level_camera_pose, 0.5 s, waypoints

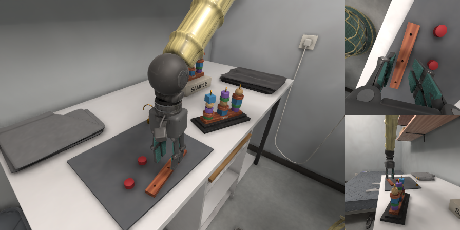R -6 361 378, 0 100 -1, -87 1 49, 41. Camera 1204, 1 52 86, 100 -1 0
R498590345500600499413501549041

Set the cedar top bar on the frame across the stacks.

R499598344501600499413501549041
